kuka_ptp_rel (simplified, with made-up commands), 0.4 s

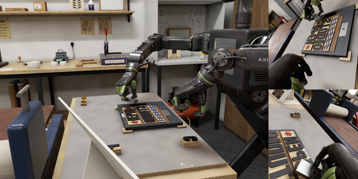R joints 92 45 -103 104 83 -33 25, 503 -67 68, -5 24 -97, 75 65 13, 13, tips 17 27 107, 18 66 107, 6 44 63, -10 42 57, -22 41 51. L joints 122 84 -123 134 88 -50 5, 358 241 106, 0 0 -100, -71 71 0, 21, tips 16 -22 107, 17 -71 108, 6 -44 74, -10 -40 66, -21 -39 59. Torso joints 381. Base. Camera 657 906 386, -17 -95 -26, -98 18 -2

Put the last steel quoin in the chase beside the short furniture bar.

R: PTP_REL {A1 -13.06, A2 2.06, A3 16.87, A4 -8.71, A5 28.40, A6 -17.79, A7 -49.49}
R: GRIP(0.0)
L: PTP_REL {A1 -0.38, A2 -0.01, A3 -0.31, A4 -0.02, A5 -0.51, A6 0.47, A7 0.04}
L: GRIP(21.3)
SET_torso({t1 2.9})
